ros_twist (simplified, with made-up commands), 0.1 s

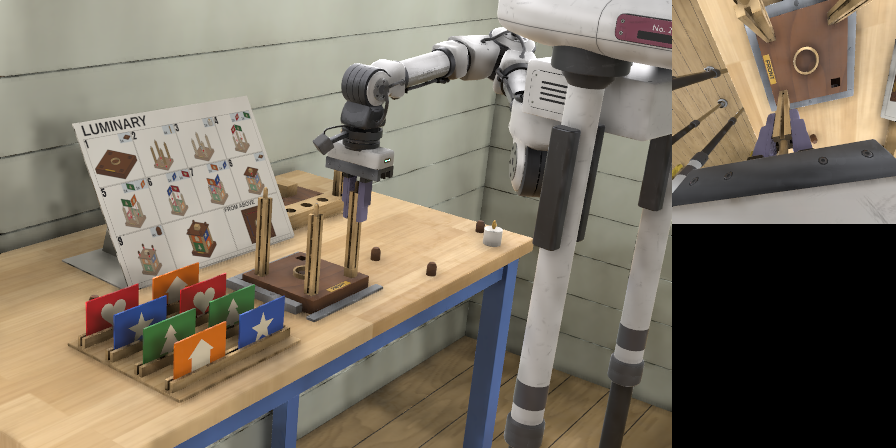R 523 131 985, 0 0 -100, 99 12 0, 18. Base. Camera -516 1288 1509, 64 -69 -33, -71 -70 7

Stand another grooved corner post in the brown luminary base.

twist: {linear: {x: -0.002, y: 0.000, z: -0.048}, angular: {x: 0.00, y: 0.00, z: 0.00}}
gripper: {position: 0.000}
cmd_vel: {linear: {x: 0.000, y: 0.000}, angular: {z: 0.00}}
